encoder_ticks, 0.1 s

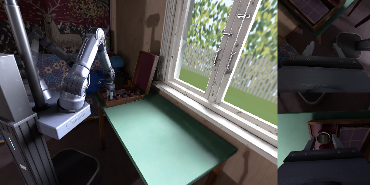R joints -22 48 -29 110 2 27 36, 434 -188 79, -1 0 -100, 58 81 0, 57. L joints 19 45 17 99 5 38 80, 483 119 134, 1 -57 -82, -100 -2 0, 64. Torso joints 548. Base. Camera -489 -783 669, 84 30 -45, 36 -93 6
1794,2599,1722,3297,2073,2351,2454,57,2265,2558,2240,3177,2106,2485,2963,64,548,0,0,2048

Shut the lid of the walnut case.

1778,2573,1711,3300,2067,2376,2459,57,2265,2558,2240,3177,2106,2485,2963,64,548,0,0,2048
